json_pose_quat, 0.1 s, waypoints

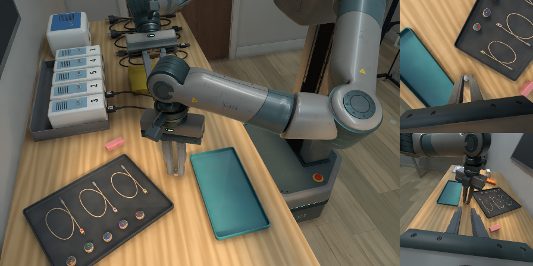R 599 301 130, 0 84 -55, 100 0 0, 26. L 601 456 15, 0 0 -100, 90 -43 1, 16. Camera 673 958 605, -19 -71 -68, -97 26 0
{"right": {"position": [0.599, 0.301, 0.130], "rotation": [0.337, -0.621, -0.622, -0.336], "gripper": 0.026}, "left": {"position": [0.601, 0.456, 0.015], "rotation": [0.002, 0.847, 0.532, 0.002], "gripper": 0.016}}

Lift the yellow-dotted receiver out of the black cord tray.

{"right": {"rotation": [0.338, -0.620, -0.626, -0.332]}, "left": {"position": [0.600, 0.456, 0.015], "rotation": [0.000, 0.851, 0.526, 0.002], "gripper": 0.028}}
